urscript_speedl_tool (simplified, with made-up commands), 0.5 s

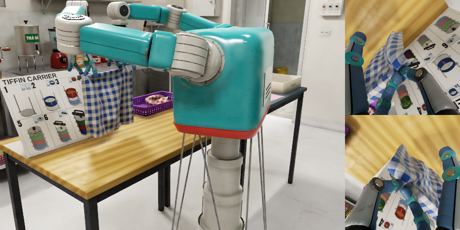R -208 181 1291, 0 100 1, -64 1 -77, 0, tips 0 -9 121, 75 0 122, 0 4 119, -75 0 122. L -327 185 1149, 0 100 1, -64 1 -77, 0, tips 0 3 124, 75 0 122, 0 -9 124, -85 0 118. Base. Camera 469, 0 29 96, 100 0 0

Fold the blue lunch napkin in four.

right: speedl(in_tool([0.057, 0.001, 0.077, 0.00, 0.00, 0.00]), a=5)
right: rq_move(255)
right: set_thumb([0.000, 0.000, 0.000])
right: set_index([0.000, 0.000, 0.000])
right: set_middle([0.000, 0.000, 0.000])
right: set_ring([0.000, 0.000, 0.000])
left: speedl(in_tool([0.060, 0.000, 0.076, 0.00, 0.00, 0.00]), a=5)
left: rq_move(255)
left: set_thumb([0.000, 0.000, 0.000])
left: set_index([0.000, 0.000, 0.000])
left: set_middle([0.000, 0.000, 0.000])
left: set_ring([0.000, 0.000, 0.000])
set_base([0.000, 0.000, 0.000])
